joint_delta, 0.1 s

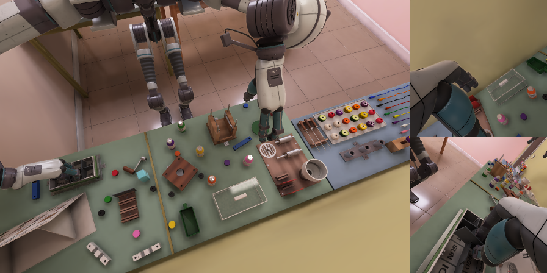R joints 108 75 -83 91 127 -74 -89, 652 -453 41, 3 7 -100, -7 99 7, 1, tips 20 47 153, 28 68 155, 6 68 155. L joints 110 55 -51 118 63 -97 52, 724 238 300, 0 0 -100, -100 0 0, 119, tips 22 14 152, 30 -130 154, 6 -130 154. Torso joints 293. Base. Camera 957 14 767, -41 12 -91, 27 96 0

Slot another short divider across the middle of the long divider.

R500499500499500500500511t501493500i500509500m501508500 B500500500
